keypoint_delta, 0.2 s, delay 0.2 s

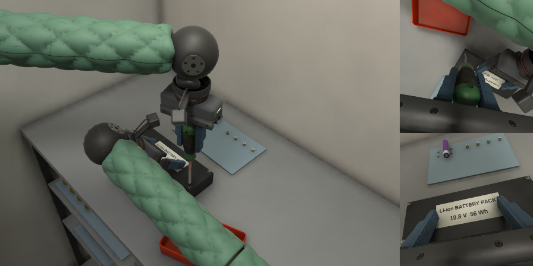R -65 642 635, 53 65 54, 72 0 -70, 100. L -2 505 533, -1 100 0, -89 0 45, 31. Base. Camera 698, 2 67 74, 100 -4 0

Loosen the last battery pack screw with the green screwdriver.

R502506501498503497498503497 L504501499528501470474501533 B500500500
